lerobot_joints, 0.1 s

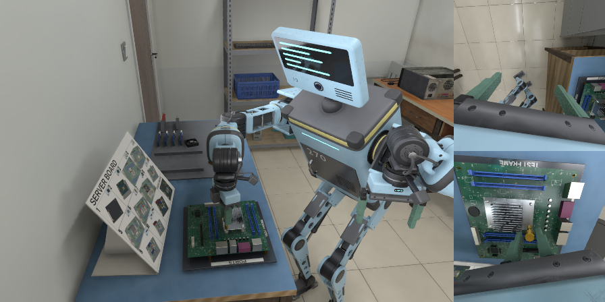R joints 126 -1 -85 54 -90 96 -112, 609 17 95, 1 0 -100, 22 98 0, 26. L joints 152 75 -87 118 113 -114 93, 380 379 225, -1 0 -100, 71 -71 -1, 110. Torso joints 331. Base. Camera 1043 647 751, -50 -72 -48, -82 58 -1
{"right_j1.pos": 126.2, "right_j2.pos": -0.9, "right_j3.pos": -84.9, "right_j4.pos": 54.1, "right_j5.pos": -89.9, "right_j6.pos": 96.0, "right_j7.pos": -112.3, "right_grip.pos": 24, "left_j1.pos": 151.6, "left_j2.pos": 75.0, "left_j3.pos": -87.2, "left_j4.pos": 118.1, "left_j5.pos": 113.0, "left_j6.pos": -113.9, "left_j7.pos": 93.0, "left_grip.pos": 100, "t1.pos": 330.9, "forward.pos": 0.0, "left.pos": 0.0, "turn_left.pos": 0.0}

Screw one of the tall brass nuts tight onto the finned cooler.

{"right_j1.pos": 126.2, "right_j2.pos": -0.8, "right_j3.pos": -84.8, "right_j4.pos": 54.0, "right_j5.pos": -89.8, "right_j6.pos": 96.1, "right_j7.pos": -139.9, "right_grip.pos": 24, "left_j1.pos": 151.6, "left_j2.pos": 75.0, "left_j3.pos": -87.2, "left_j4.pos": 118.1, "left_j5.pos": 113.0, "left_j6.pos": -113.9, "left_j7.pos": 93.1, "left_grip.pos": 100, "t1.pos": 330.9, "forward.pos": 0.0, "left.pos": 0.2, "turn_left.pos": 0.0}
